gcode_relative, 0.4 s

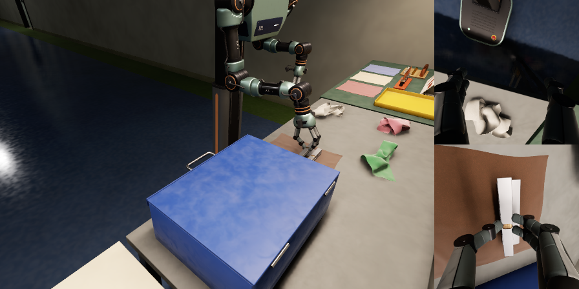R 504 -224 877, 32 0 -95, 95 0 32, 14, tips 0 -15 145, 12 16 146, -12 16 146. L 197 266 918, 0 0 -100, -26 97 0, 126, tips 0 75 145, 12 -74 147, -12 -74 147. Base. Camera 814 -1158 1458, -56 63 -54, 75 66 0

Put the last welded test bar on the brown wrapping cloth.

T1 G91 G1 X2.8 Y0.4 Z-8.2 A0.2 B-3.6 C0.0 S0.0
